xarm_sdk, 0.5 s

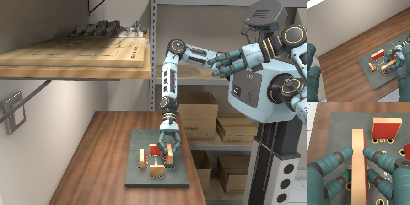R 462 35 69, 20 70 -69, 97 -24 4, 10, tips 19 -14 130, 19 13 130, -19 18 130, -19 -14 131. L 378 212 459, 75 -47 -45, -62 -74 -26, 112, tips 19 66 131, 19 -66 131, -19 -66 131, -19 66 131. Base. Camera 782 921 635, -25 -90 -35, -96 26 2
right.set_servo_cartesian([462.0, 35.4, 68.7, 176.9, -46.3, 78.1])
right.set_gripper_position(80)
right.move_thumb(18.6, -14.0, 130.1)
right.move_index(18.6, 12.7, 130.3)
right.move_middle(-18.6, 17.6, 130.4)
right.move_ring(-18.6, -14.5, 130.7)
left.set_servo_cartesian([377.6, 211.6, 458.6, -150.0, -58.3, -66.3])
left.set_gripper_position(850)
left.move_thumb(18.6, 66.1, 131.0)
left.move_index(18.6, -66.1, 131.0)
left.move_middle(-18.6, -66.1, 131.0)
left.move_ring(-18.6, 66.1, 131.0)
base.move(0.0, 0.0, 0.0)

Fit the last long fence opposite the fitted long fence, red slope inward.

right.set_servo_cartesian([461.3, 37.1, 65.9, 176.8, -46.3, 78.2])
right.set_gripper_position(0)
right.move_thumb(18.6, 0.1, 124.1)
right.move_index(18.6, -11.2, 117.3)
right.move_middle(-18.6, -6.0, 119.0)
right.move_ring(-18.6, 10.2, 118.2)
left.set_servo_cartesian([376.9, 212.6, 458.5, -149.9, -58.4, -66.3])
